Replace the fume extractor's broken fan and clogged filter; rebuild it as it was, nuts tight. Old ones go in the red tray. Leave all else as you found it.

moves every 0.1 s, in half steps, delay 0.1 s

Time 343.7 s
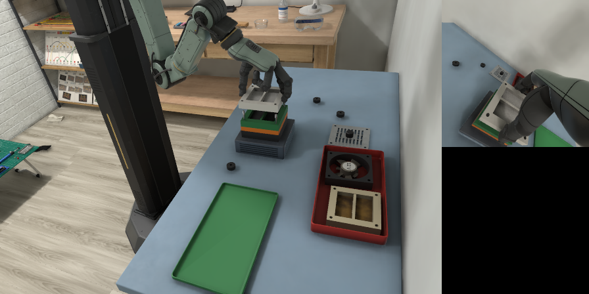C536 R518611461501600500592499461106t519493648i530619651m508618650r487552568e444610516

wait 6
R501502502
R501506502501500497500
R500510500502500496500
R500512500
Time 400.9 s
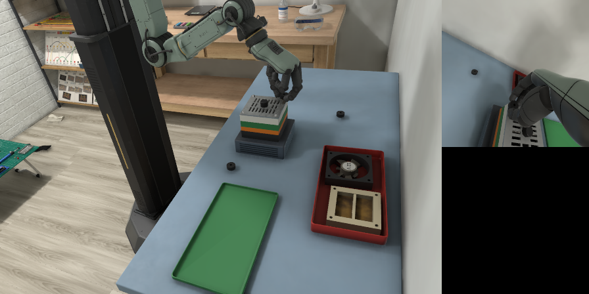C536 R533617467500600501574500433015t519539648i530574649m508573649r486550569e440593524

R503498501498568501500t503520494i499492498m499491497r500501499
R503498501500572500500t503520493
R502498499500576500500t503519493
R503500498498574501500t502512496i499495498m500494497
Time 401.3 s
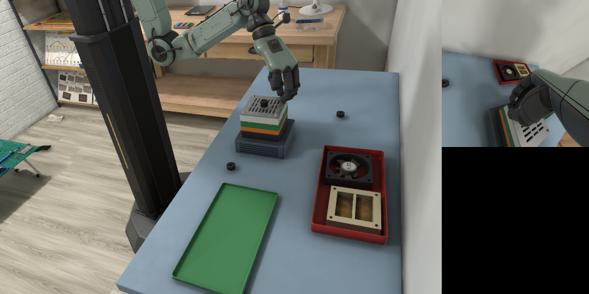C536 R533617467501600500529500404015t519540648i531574649m507573649r486552568e445593524

R503498498499564503500t500503499i500499499m500499499
R502498499501542502500t501500500i500501500m500501500
R502498499501500502500t501500500m500501500
R500498500500462500500t501500500i500501500m500501500
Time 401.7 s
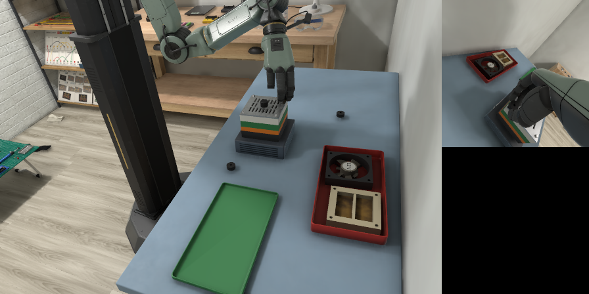C536 R534617467500600500492500400018t518538648i531575649m507574649r486552568e455591522

R497500499500438500500t501500500i500502500m500501500
R499500498500426500500t500497500i500504500m500504500
R500500500500426500500m501505500
R499500498499430498500t499497499m500503500
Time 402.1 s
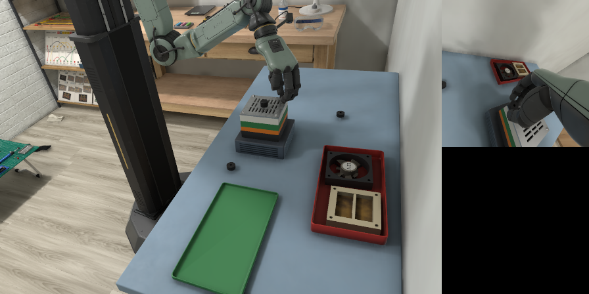C536 R534616467499600500539500408023t519535648i531578649m507577649r486552568e446592523

R497500499499432498500t500498500m500501500r500499503
R497500499502432499500r500498507
R498502501502432499500i500501501m501501500r500497508
R500500500501434497500r500499506
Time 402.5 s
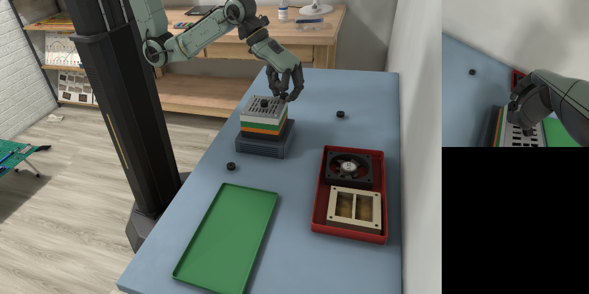C536 R533616467500600500580500440027t519533648i531579649m507580649r487550573e440593524

R501500497500436500500r500499505
R499500498500434500500
R499502498502428499500t501499500r500500502
R499502498503424501500t501502500i500497500m500497500r500500501
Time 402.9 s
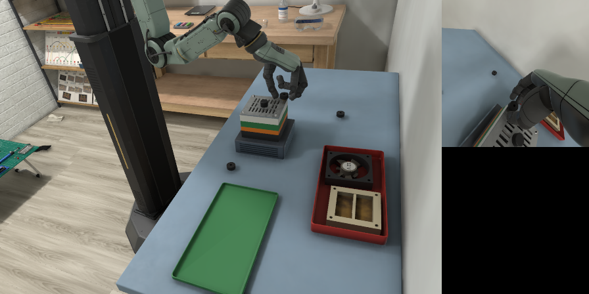C536 R533616467500600499599500487028t519533648i531580650m508580650r487548579e442593520

R499500498501420502500t500504500i500495500m500496500
R502500499501418502500i500495500m500496500
R502500499503428501500t500503500i500496500m500495500
R500498500503448501500t500499500i500499500m500501500
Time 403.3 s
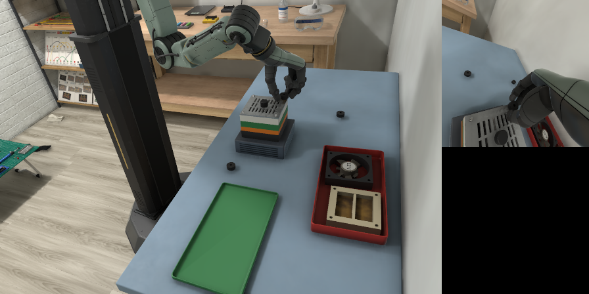C536 R534617467501600499589500545021t519535648i531575650m508576650r487548580e451590509

R498498501501496502500t501515496i499492497m499494497r500500498
R498500501501542502500t503528490i498485495m499488495r500500496
R498500501501568502500t504529489i497485494m499488495
R499498503500580500500t505529488i497484494m500489495r500500496
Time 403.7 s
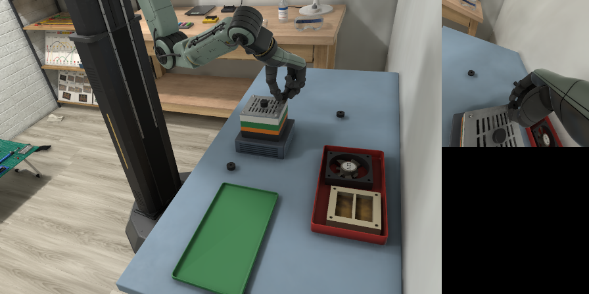C536 R533617466500600500592500539015t518539647i531574650m508572648r487548577e453589507

R499498503500582500500t505528489i497483494r500500497
R501498502500578500500t504526491i497484495m500489496r500500497
R501498502497574499500t504524491i497485495m499490496r500501497
R499500503497570499500t504522493i497487496m499492497r500501497
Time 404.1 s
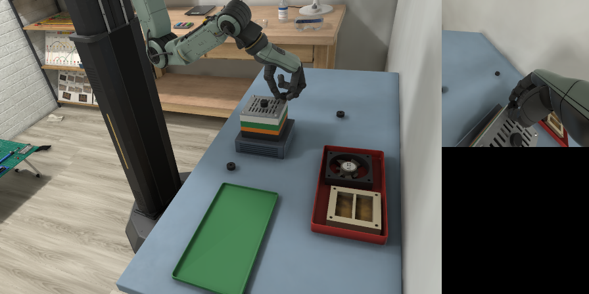C536 R533617467500600501598500480014t519539648i531574650m508572648r487548573e444592518

R501500502498566501500t504518495i498489497m500494498r500501497
R501500502500566500500t503515495i498490497m500495498r500501497
R501500502500568500500t503513496i499491497m500496498r500501498
R501500502498568501500t503511497i499492498m500497499r500502499
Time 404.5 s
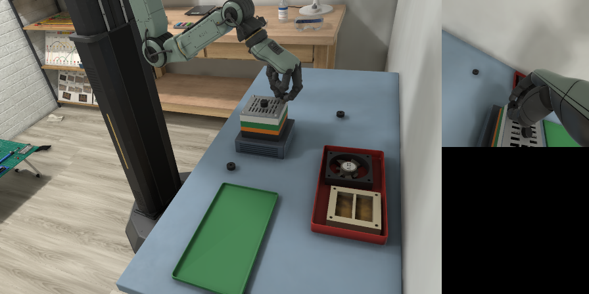C536 R533617467500600501576500435015t519539648i531574650m508572649r487550569e440593524

R503500501498570501500i498491497r500502499
R503500501498572501500t503513496m500496498
R503500501498574501500
R503500501500574500500
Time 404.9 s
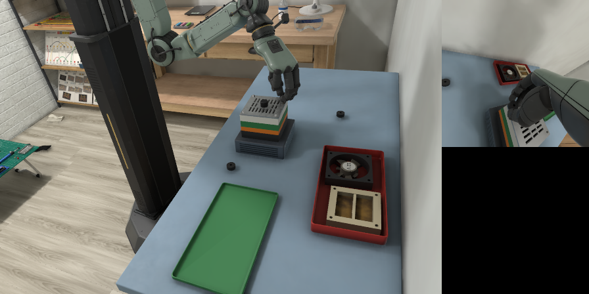C536 R533617467500600500532500405016t519538648i531574650m508572648r487552567e444593524

R503500501501566502500t503516496i498490497m500495499
R503498501501554502500t503517495i498489496m500495498
R503498501499530503500t503518495m500494498
R502500499499510503500t504516495
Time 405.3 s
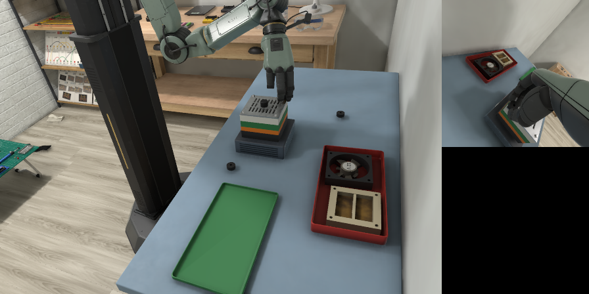C536 R534617467501600500488500401015t519538648i531574650m508572649r487552567e455591522

Ri498490497m500495498
Rt504515495
R502500499500496500500t502512497i499493498m500497499
R500500500500478500500t501504499i500497499m500499499
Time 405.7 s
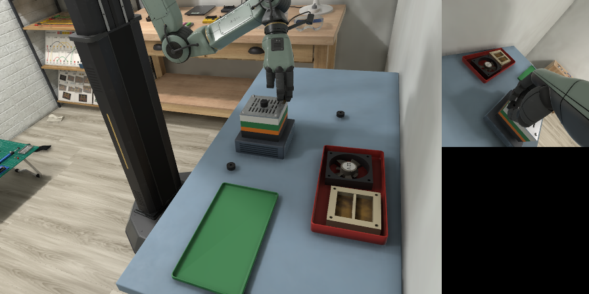C536 R534617467500600500487500401016t519538648i531574650m508572649r487552567e457590521

R500500500500458500500t499500500i500500499m500501500
R500500500500440500500t500499500i500501500
R500500500502428499500m500501500
R500500500502428499500t500499500i500501500m500501500
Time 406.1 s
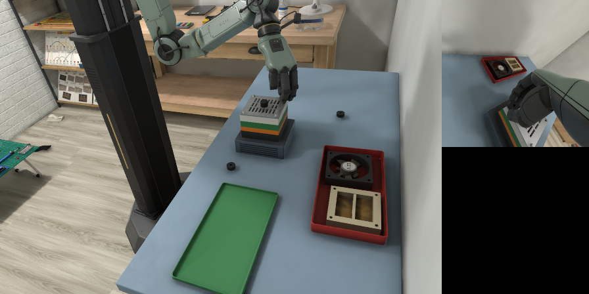C536 R533617467499600500523500403019t519536648i531576650m508573649r487552567e450592523

R500500500499430498500t500497500i500503500m500503500
R500500500499430498500t499496500m500505500
R498500501501432497500
R497500499502434499500t500499500i500502500r500499502
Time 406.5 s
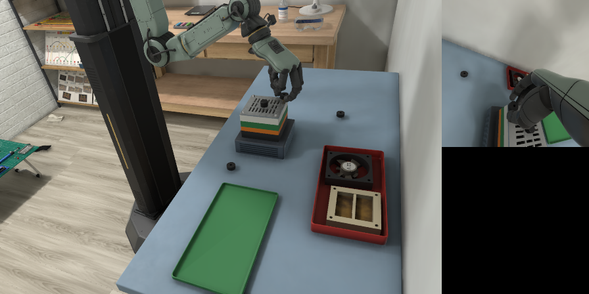C536 R534616467499600500570500428026t519533648i531578650m508577649r487552567e441593524

R499500498500434500500m500501501r500497507
R499500498499436498500t501500500m500501501r500497508
R499502498502434499500m500501501r500498508
R499502498503430501500r500499505
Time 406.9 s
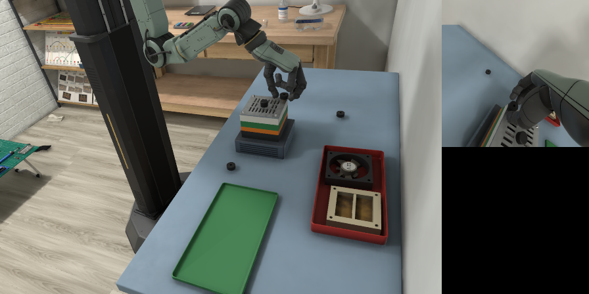C536 R533617467500600499596500471028t519533648i531580650m508579649r487549575e441593522

R499500498500426500500t500502500i500497500m500498500r500500504
R499500498500420500500t500504500i500495500m500495500
R502500499501418502500i500495500
R501500497501426502500t500504500i500496500m500496500
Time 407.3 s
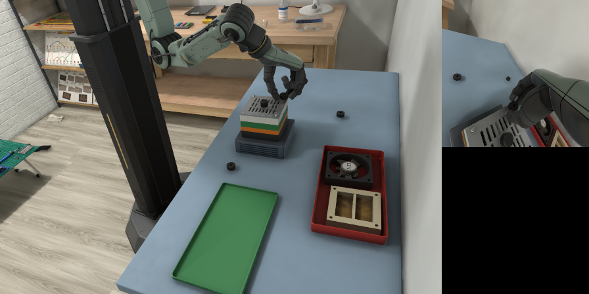C536 R533616467501600499596499529022t519535648i531576650m508576650r487549580e448591513

R499500498502440503500t500503500
R498500501502484503500t501510497i499494498m500495498r500500499
R498500501501534502500t502522492i498488495m500490495r500500496
R499500503500566500500t502526490i497486495m500488494
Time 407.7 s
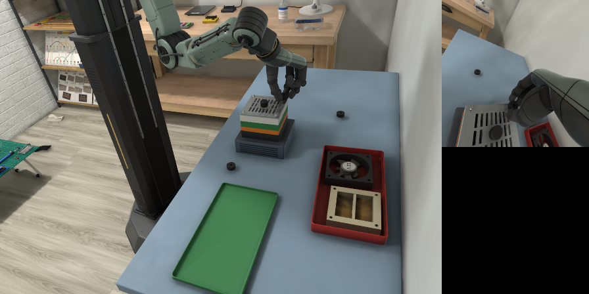C536 R533617466500600500585500552016t520538648i531574650m508573649r487549579e455588504

R499500503500580500500t503523492i498488496m499490496r500500496
R499498503500582500500i498488496m499489496r500500497
R501498502500578500500t504521493r500500497
R501498502500574500500t504519494i498489497m500491497r500501497
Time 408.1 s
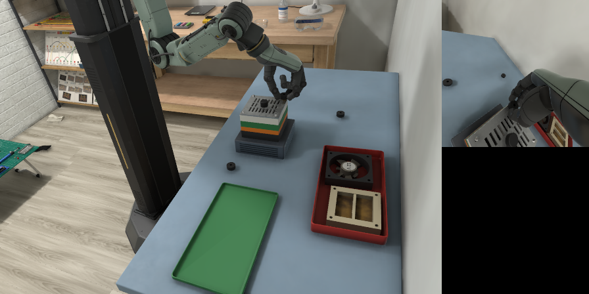C536 R533617467500600500600500497014t518539648i531573649m507572649r487549574e446592516

R501498502497570499500t504518494i498491497m500492497r500501497
R501500502497568499500t504516495i498492497m500493497r500501497
R501500502498566501500t503514496m500494497r500501497
R501500502500566500500t503512497i498493498m500495498r500501497
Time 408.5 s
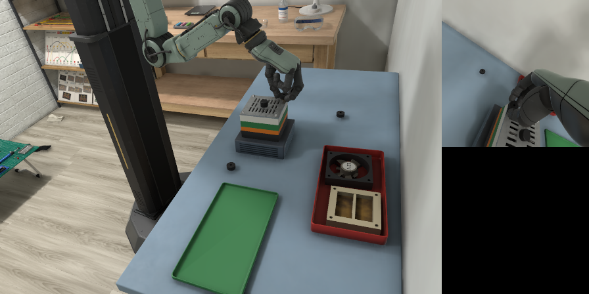C536 R533617467500600500585500447014t519539648i531573649m508572649r487550570e440593523

R501498502500568500500r500501498
R501498502498568501500r500501499
R503500501498570501500
R503500501498574501500t503512497
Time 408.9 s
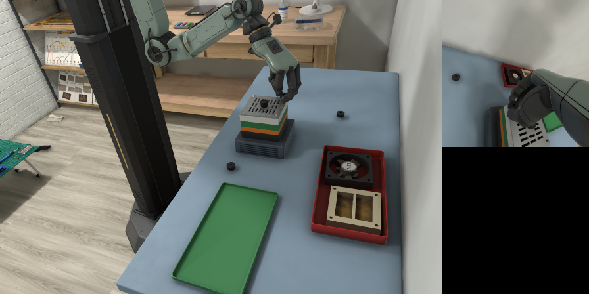C536 R533617467501600500548500412015t519538648i531573650m508573649r487551568e441593524

R503500501501576502500t503510497i499494498m500496498
R503500501501568502500t501504499i500498499m500498499
R503498501499556503500t500499500i500501500m500501500
R500498500499518503500
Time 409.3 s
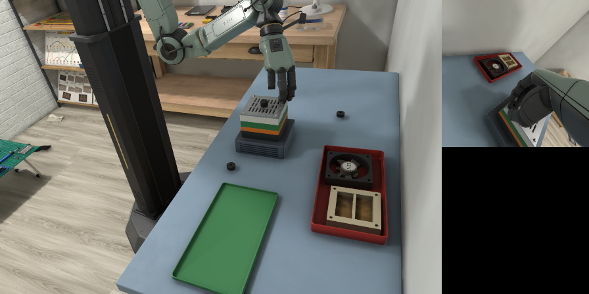C536 R534617467501600500497500400016t518538648i531573650m508573649r487551568e452591522

R500500500501474502500i500501500
R500500500500446500500t501499500i500501500m500501500
R498500501500430500500t500498500i500503500m500503500
R498500501500426500500t500495500i500505500m500506500r500499502
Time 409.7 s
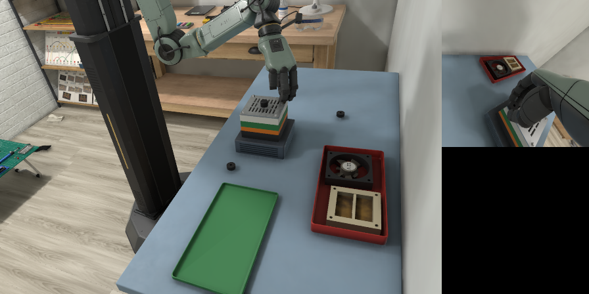C536 R533617467500600500519500402020t519536648i531575650m507575649r487551568e450592523

R500500500500428500500m501506500r500499506
R500500500499430498500t501498500m501503500r500497508
R499500498501432497500r500498508
R497500499502434499500r500499506
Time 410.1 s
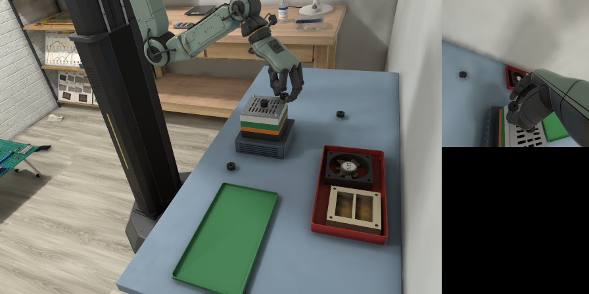C536 R534617467500600499568500427029t519532648i531580650m508581649r487549575e441593524

R499500498502436499500
R501500497500436500500
R499502498500432500500
R500502500502430499500
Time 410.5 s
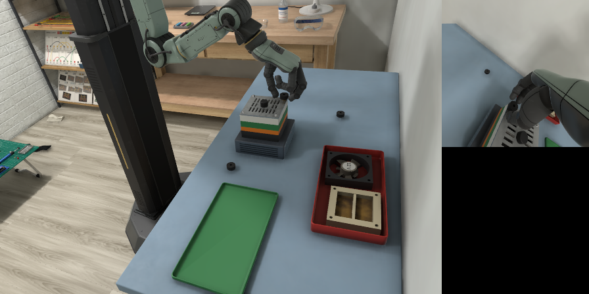C536 R533616467500600499595500469029t520532648i531580650m508580649r487549579e441593522

R499500498502428499500i499499500m500499500
R499500498501422502500t500504500i499495500m500496500
R499500498501418502500
R501500497503422501500i500495500m500496500
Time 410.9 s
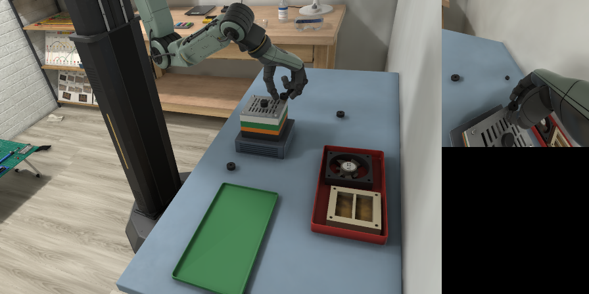C536 R533617467501600499597500526024t520534648i530577650m509578649r487549579e448591514

R502500499503434501500t500503500m500496500
R500500500501476502500t500501500i500499500m499500500
R498500501502526503500t501517495i499491497m499493497r500500498
R497500502501560502500t503531488i498484494m499487494r500500496
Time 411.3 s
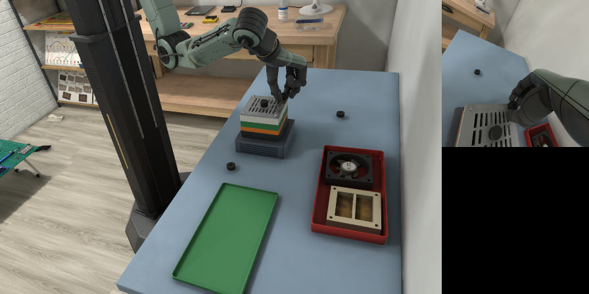C536 R534617466501600500584500554019t520536648i531575650m508575649r487549579e455588504

R498500504500578500500t504532487i497483493m499487494
R499498503500582500500t506530489i497483494m500487495r500500497
R499498503500580500500t506528490m500488495r500500497
R499498503498576501500t506526491i498485495m500489496r500500497
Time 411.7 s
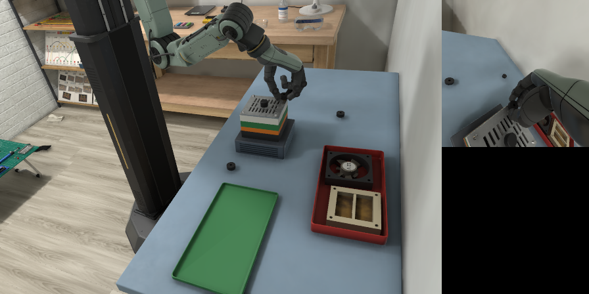C536 R533617466500600501600500500015t518539648i531574650m508572648r487549575e447592515

R500500504497570499500t505522492i498487496m499491496r500501497
R500500504499568498500t505518494i498489496m499493497r500501497
R502498503500566500500t505516495i498490497m500495498r500501497
R502500503498564501500t505513496i498491497r500501497
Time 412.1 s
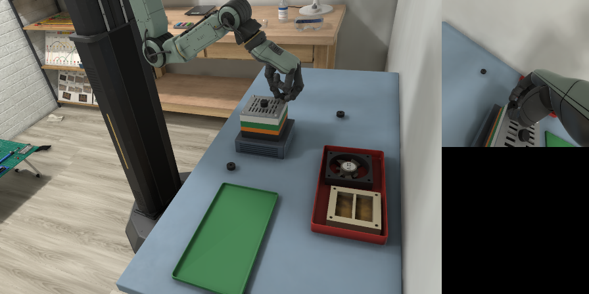C536 R533617467500600501586500449015t519539648i531574650m507572649r487550571e440593523

R502500503498566501500m500496498
R502500503500568500500r500501498
R504500502500568500500t504516496i498489497m500494498r500501499
R504500502498572501500t504518494i498488496m500493497
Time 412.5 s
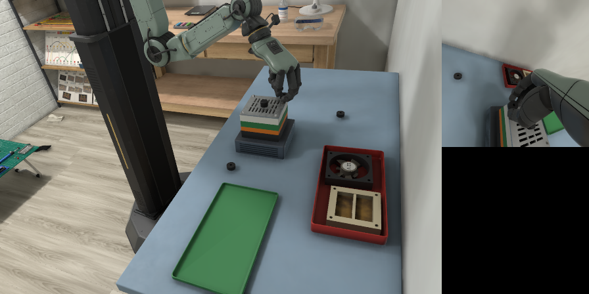C536 R533617467501600500551500414016t519538648i531574650m508573648r487551568e441593524

R504498502498576501500
R505500501501572502500t502509497i499494498m500497498
R504498500501562502500t500499500i499500500m499500500
Ri500501500m500501500
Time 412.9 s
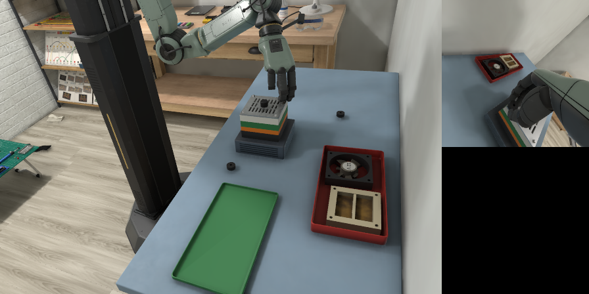C536 R533617467500600500500500400016t518538648i531574650m508573648r487551567e451592522

R503498501498486501500t501500500i500501500
R501500502500452500500t502500500i500502500m500501500
R498500501500434500500t502499500m500501500
R497500499500426500500t501497500i500504500m500504500
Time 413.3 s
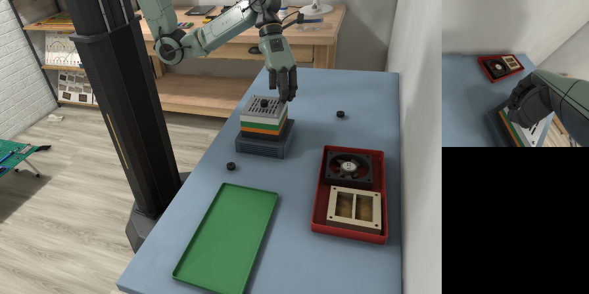C536 R534617467500600500515500401020t519536648i531576650m508574649r487551567e451592522

R500500500500428500500i500503500m500504500
R500500500500430500500r500500501
R499500498501432497500i500501500r500498506
R497500499501434497500i500501500m500501501r500497508
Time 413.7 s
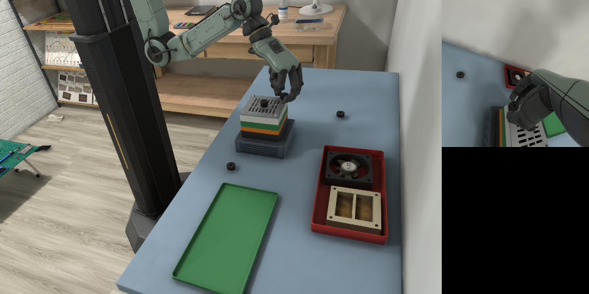C536 R534617467499600500565500424026t519533648i531579650m508578649r487551568e442593524

R497500499500436500500t500499501r500498508
R500500500500436500500m501501501r500499506
R502500499502436499500
R499500498502432499500r500500502
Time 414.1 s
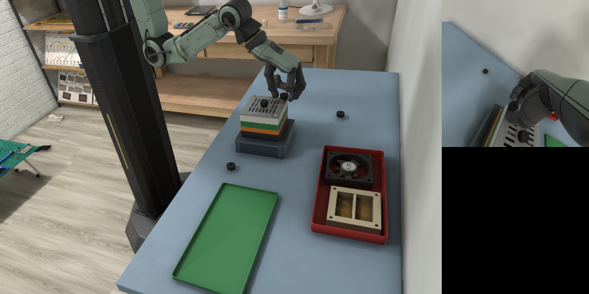C536 R533617467500600499593500464028t519532649i531580650m508580650r487548578e440593523

R499500498502428499500
R499502498503424501500
R501500497501418502500
R501500497501420502500t500504500i500497500m500497500
